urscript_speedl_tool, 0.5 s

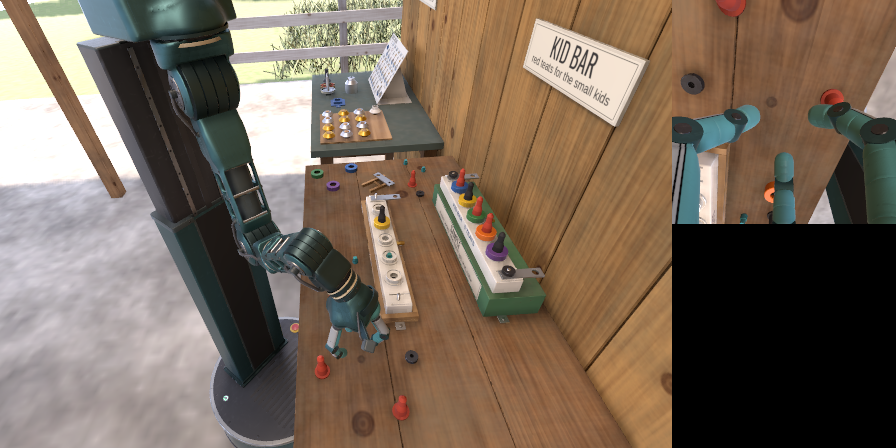R 4 634 396, 1 100 -1, -96 1 27, 48, tips 0 -32 152, 28 16 153, -29 16 153. Base. Camera 747, -3 64 77, 100 5 0

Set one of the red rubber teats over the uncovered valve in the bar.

speedl(in_tool([0.000, 0.000, 0.000, 0.00, 0.00, 0.00]), a=5)
rq_move(172)
set_thumb([0.000, 0.000, 0.000])
set_index([0.000, 0.000, 0.000])
set_middle([0.000, 0.000, 0.000])
set_base([0.006, 0.000, 0.000])
